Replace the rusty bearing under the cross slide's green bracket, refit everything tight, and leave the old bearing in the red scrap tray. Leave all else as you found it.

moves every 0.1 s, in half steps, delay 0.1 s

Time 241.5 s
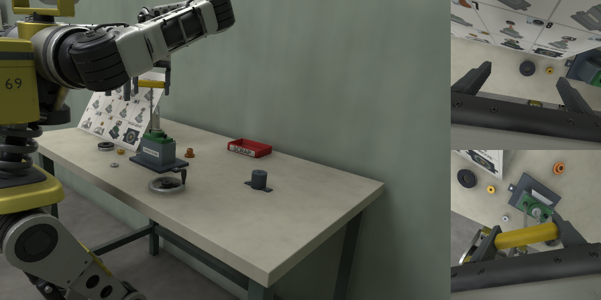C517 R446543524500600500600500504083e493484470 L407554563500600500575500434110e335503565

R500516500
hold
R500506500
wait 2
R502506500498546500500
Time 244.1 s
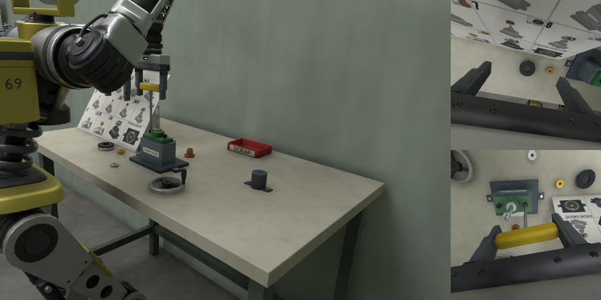C517 R445545525499600500426500568083e466456464 L407554563500600500575500434110e335503565

R502506500500610500500e488498502
R502506500500610500500e498500502
R502506500500610500500e499502504
R502506500500610500500e502502502
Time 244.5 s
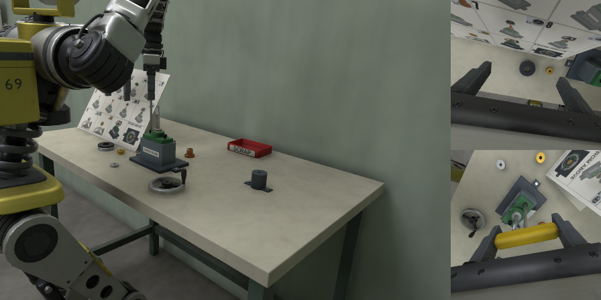C517 R445545525500600500500500600083e465455464 L407554563500600500575500434110e335503565

R502506500500600500500
hold
R500502500500502500500
R500490500500486500500
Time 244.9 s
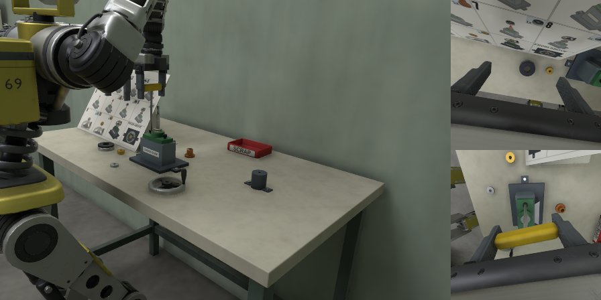C517 R445545525500600500551500586083e464455464 L407554563500600500575500434110e335503565

R500478500500484500500
R498480500500454498500
R498492500500416498500
R500500502500398500500
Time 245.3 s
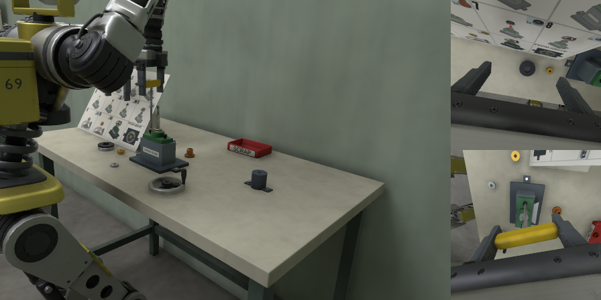C517 R445542525500600500524500597083e468456463 L407554563500600500575500434110e335503565

R500500502500394500500
R498500500500394500500
R498500498500394500500
R498500498500396500500
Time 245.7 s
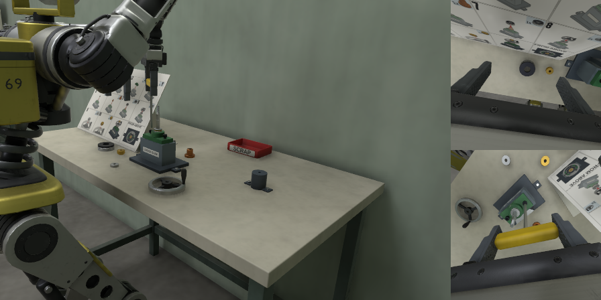C517 R445542525500600500447500585083e477462465 L407554563500600500575500434110e335503565

R498500500500396500500
R498500500500394500500
R500500498500394500500
R500500498500394500500
